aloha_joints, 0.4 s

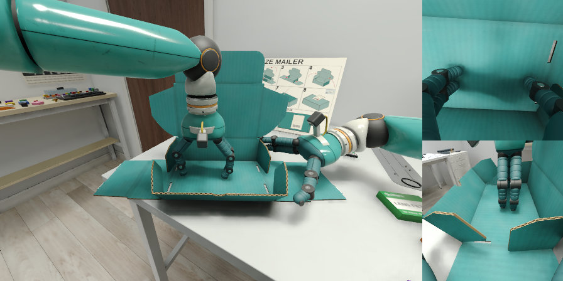R joints 41 46 -37 70 132 -72 -3, 467 -139 48, -7 95 -31, 100 7 -3, 126, tips 0 -98 129, 12 100 130, -12 97 132. L joints 82 22 -73 69 78 -83 -31, 498 -4 18, 0 -1 -100, 7 100 -1, 86, tips 0 51 145, 12 -48 146, -12 -55 146. Torso joints 484. Base. Head -3 27. Camera 198 -5 251, 89 -5 -45, -5 -100 0
[1.427, 0.382, -1.281, 1.208, 1.357, -1.442, -0.539, 0.68, 0.000, 0.051, 0.145, 0.012, -0.048, 0.146, -0.012, -0.055, 0.146, 0.714, 0.811, -0.649, 1.229, 2.296, -1.264, -0.050, 1.00, 0.000, -0.098, 0.129, 0.012, 0.100, 0.130, -0.012, 0.097, 0.132, 0.484, 0.000, 0.000, 0.000, -0.052, 0.471]

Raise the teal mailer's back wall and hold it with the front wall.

[1.417, 0.373, -1.294, 1.193, 1.346, -1.432, -0.539, 0.56, 0.000, 0.048, 0.146, 0.012, -0.049, 0.147, -0.012, -0.052, 0.147, 0.623, 0.823, -0.608, 1.368, 2.251, -1.077, -0.054, 1.00, 0.000, -0.099, 0.129, 0.012, 0.096, 0.132, -0.012, 0.098, 0.132, 0.483, 0.000, 0.000, 0.000, -0.052, 0.471]
